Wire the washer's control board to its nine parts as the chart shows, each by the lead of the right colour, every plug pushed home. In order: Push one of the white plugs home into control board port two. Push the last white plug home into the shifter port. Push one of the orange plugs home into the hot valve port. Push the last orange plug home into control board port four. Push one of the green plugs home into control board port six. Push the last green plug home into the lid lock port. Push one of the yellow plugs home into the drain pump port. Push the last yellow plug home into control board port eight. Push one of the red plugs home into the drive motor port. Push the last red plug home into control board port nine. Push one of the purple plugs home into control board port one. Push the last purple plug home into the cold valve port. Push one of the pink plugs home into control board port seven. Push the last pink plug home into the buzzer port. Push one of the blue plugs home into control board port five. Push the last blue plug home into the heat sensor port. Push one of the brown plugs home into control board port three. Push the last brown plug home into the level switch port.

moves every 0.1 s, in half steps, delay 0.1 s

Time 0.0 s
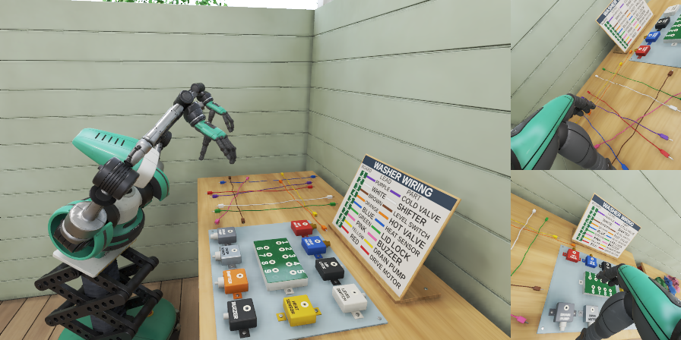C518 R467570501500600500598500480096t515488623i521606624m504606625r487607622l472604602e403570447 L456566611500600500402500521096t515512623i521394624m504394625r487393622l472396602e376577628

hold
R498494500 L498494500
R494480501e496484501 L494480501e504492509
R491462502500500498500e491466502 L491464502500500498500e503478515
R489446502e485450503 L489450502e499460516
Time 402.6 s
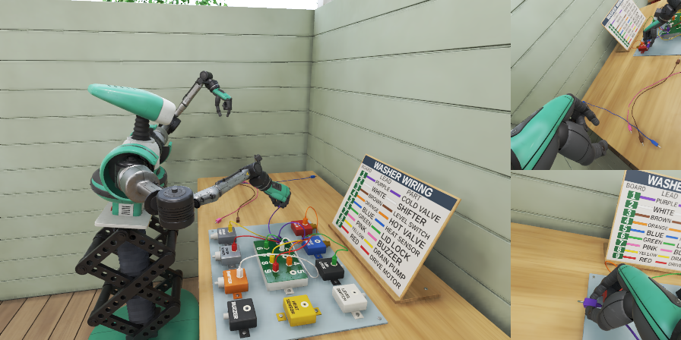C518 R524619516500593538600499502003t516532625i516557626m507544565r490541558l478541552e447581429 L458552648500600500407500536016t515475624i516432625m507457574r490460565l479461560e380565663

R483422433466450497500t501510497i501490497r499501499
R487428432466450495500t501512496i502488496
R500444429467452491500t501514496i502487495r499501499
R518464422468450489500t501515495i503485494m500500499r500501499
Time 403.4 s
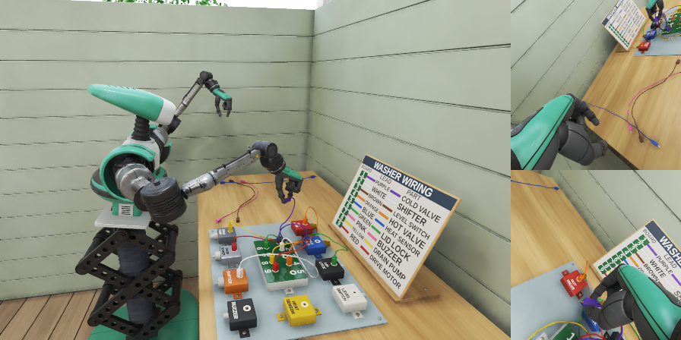C518 R531604484505600494576500565003t516533624i516557626m507545563r490543556l478542551e443577425 L458552648500600500407500536016t515475624i516432625m507457574r490460565l479461560e380565663

R566536448474452476500t502517494i503484493
R573550464477452473500i503483493e523510519
R574558476481452472500
R571562482485456472500
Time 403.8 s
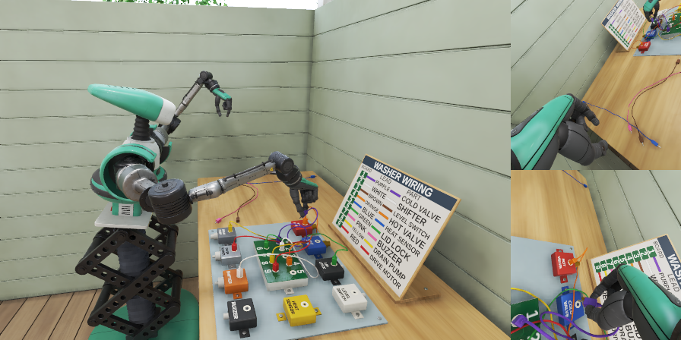C518 R546612475526595485550500587002t517533624i516557625m507545563r490543556l478542551e447579429 L458552648500600500407500536016t515475624i516432625m507457574r490460565l479461560e380565663

R556564487488466479500
R537560491491478484500
R519546496496488491500
R507532497499494496500
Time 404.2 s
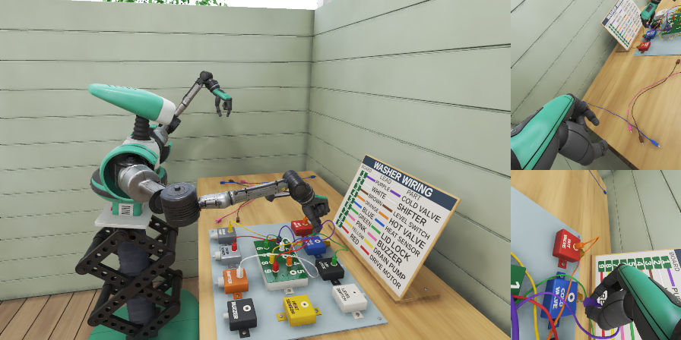C518 R555624473539591486534500594002t517533624i516557625m507545563r490543556l478542551e451584432 L458552648500600500407500536016t515475624i516432625m507457574r490460565l479461560e380565663

R500518500t501512497i502488496
Rt500507498i501492498
hold
R500500500m500500501r500500501l501500501
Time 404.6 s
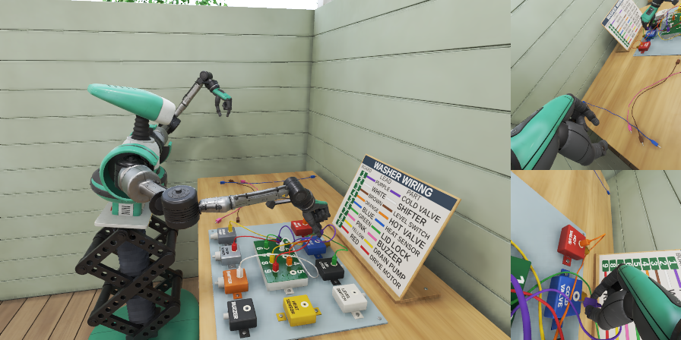C518 R555627473540591486533500594003t516533624i516557626m507545562r490543556l478542551e451585432 L458552648500600500407500536016t515475624i516432625m507457574r490460565l479461560e380565663

hold
R500500502
R500504508
R503508515
R503510513
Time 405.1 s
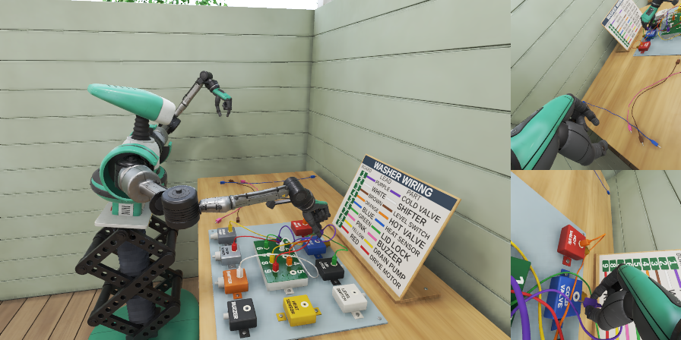C518 R555627474540591486533500594003t516533624i516557626m507545563r490543557l478542551e451585433 L458552648500600500407500536016t515475624i516432625m507457574r490460565l479461560e380565663

R503508505
R504506501
R506506499
R506506501
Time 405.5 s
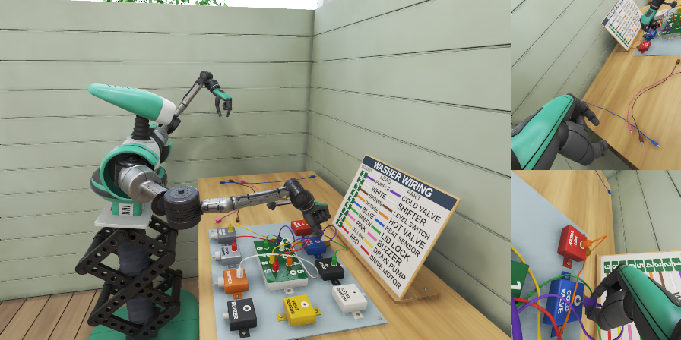C518 R556629476540591486533500594003t516533624i516557626m507545563r490543557l478542551e452586434 L458552648500600500407500536016t515475624i516432625m507457574r490460565l479461560e380565663

R506508501
R504506501
R500504500
R494502501
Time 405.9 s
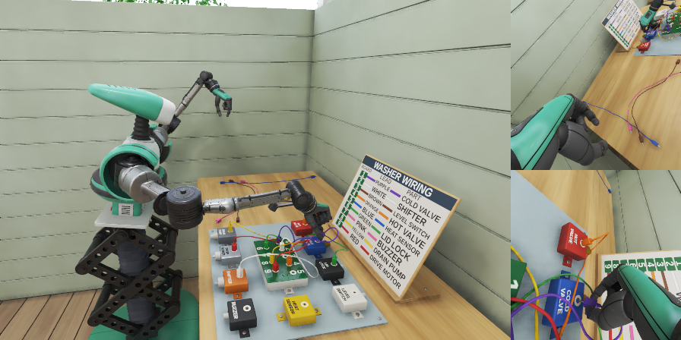C518 R557630476540591486533500594003t516532624i516557626m507545563r490543557l478542551e453586435 L458552648500600500407500536016t515475624i516432625m507457574r490460565l479461560e380565663

R489500502
R489500502
R489500502t502509498i501490497
R489502502t502508498i501491497
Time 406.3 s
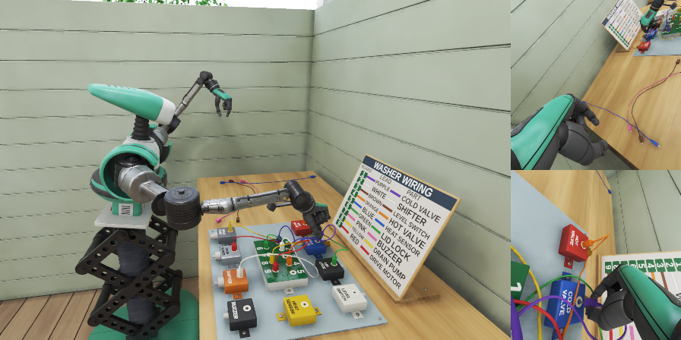C518 R556630476540591486533500594003t515533624i516557626m507545563r490543557l478542551e451586433 L458552648500600500407500536016t515475624i516432625m507457574r490460565l479461560e380565663

R489502502
Rt502509498
Rt502511497i502489496r500500499
Rt502508498i502492497
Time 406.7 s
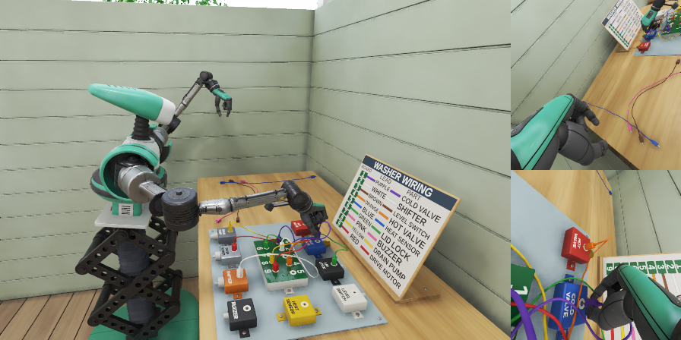C518 R554630477540591486533500594003t516533624i516557626m507545563r490543557l478542551e451586432 L458552648500600500407500536016t515475624i516432625m507457574r490460565l479461560e380565663

Ri501492497
hold
Rt502509498i501491497
R502500500
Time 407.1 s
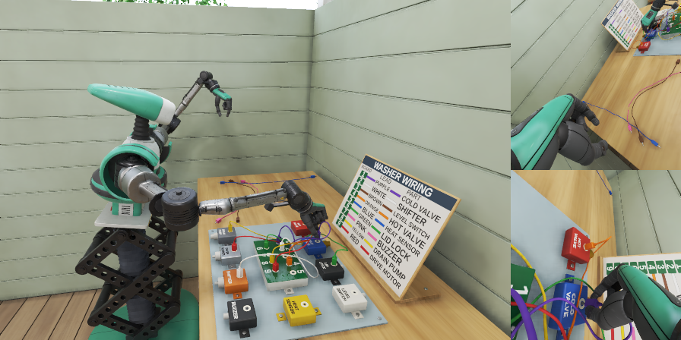C518 R554630476540591486533500594003t516533625i516557626m507545564r490543556l478542551e451586432 L458552648500600500407500536016t515475624i516432625m507457574r490460565l479461560e380565663

R502500498m500500499
R502502498t502509497
hold
R500506500t502510497i502490496
